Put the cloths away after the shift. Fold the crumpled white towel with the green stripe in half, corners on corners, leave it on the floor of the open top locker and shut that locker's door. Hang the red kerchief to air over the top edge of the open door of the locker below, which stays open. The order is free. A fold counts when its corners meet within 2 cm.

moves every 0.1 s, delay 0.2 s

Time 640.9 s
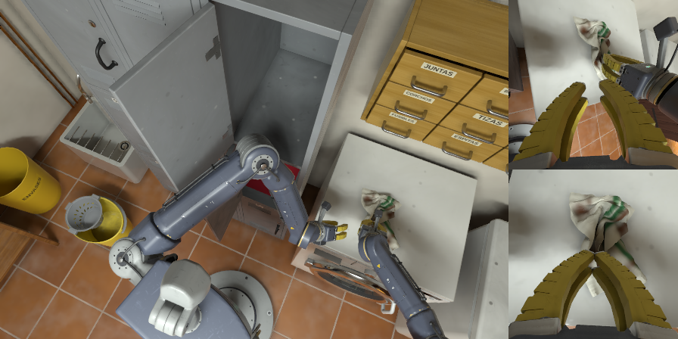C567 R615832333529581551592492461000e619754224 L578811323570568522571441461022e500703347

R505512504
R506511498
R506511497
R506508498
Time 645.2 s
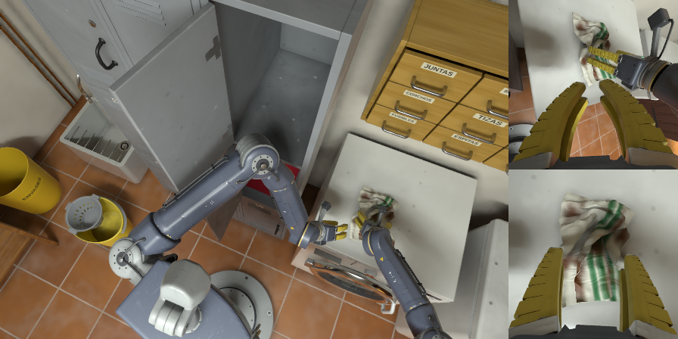C567 R617832334526582551591497459081e619754224 L578811323570568522571441461022e500703347

R493494493500500501463
R493494494500500501460
R494493494500500500467
R494493494
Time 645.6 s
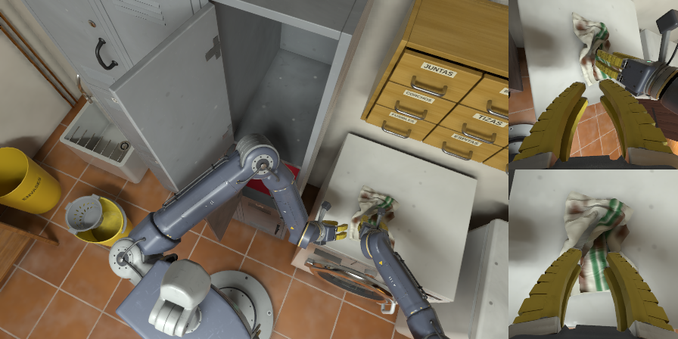C567 R615829331526582552591497459027e619753221 L578811323570568522571441461022e500703347

R495495494e501494497
R496496496
hold
hold
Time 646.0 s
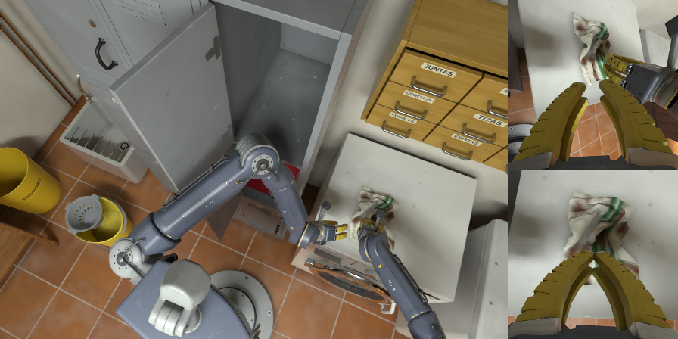C567 R612827329526582552591497459000e620751219 L578811323570568522571441461022e500703347

hold
R500501499498500500521
R501501498497500500540
R502502497495501500500
R502503496492501501540
